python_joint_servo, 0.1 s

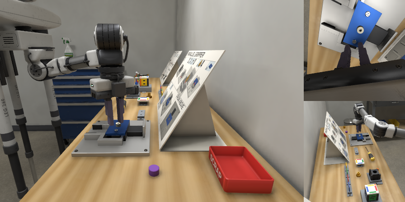R joints -5 99 85 74 82 97 152, 748 -332 876, 0 -1 -100, 68 73 -1, 20. Torso joints 504. Base. Camera 936 -767 1065, -18 94 -28, 98 18 -1
arm.servo_j([-0.085, 1.736, 1.477, 1.298, 1.433, 1.692, 2.661])
arm.gripper.move(0.020)
torso.move(0.504)
base.move(0.000, 0.000, 0.000)

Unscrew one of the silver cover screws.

arm.servo_j([-0.101, 1.708, 1.496, 1.334, 1.451, 1.662, 2.648])
